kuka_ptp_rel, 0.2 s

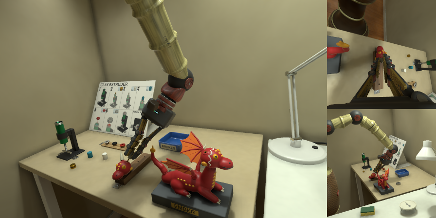R joints -20 52 18 74 28 72 -28, 505 304 91, -61 25 -75, -33 79 52, 9. Torso joints 253. Camera 276 -184 371, 58 77 -27, 77 -62 -11

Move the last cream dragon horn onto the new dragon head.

PTP_REL {A1 -0.06, A2 0.17, A3 0.12, A4 -0.02, A5 0.08, A6 -0.25, A7 -0.10}
GRIP(0.2)
